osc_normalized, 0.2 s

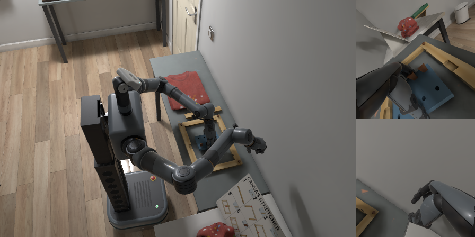R 671 -229 308, 0 -1 -100, 100 7 0, 12, tips 17 27 123, 25 67 125, 6 44 75, -13 40 66. L 518 36 33, 1 0 -100, -8 100 0, 96, tips 16 12 122, 28 -100 124, 6 -100 125, -17 -101 121. Base. Camera 133 -909 1575, 12 60 -79, 98 -18 2

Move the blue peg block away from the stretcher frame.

[0.000, 0.000, 0.000, 0.000, 0.000, 0.000, 0.75, 0.000, 0.000, 0.000, 0.000, 0.000, 0.000, 0.000, 0.000, 0.000, 0.000, 0.000, 0.000, -0.013, -0.048, 0.198, 0.000, 0.000, 0.000, -0.68, 0.000, 0.000, 0.000, 0.000, 0.000, 0.000, 0.000, 0.000, 0.000, 0.000, 0.000, 0.000, 0.000, 0.000, 0.000]
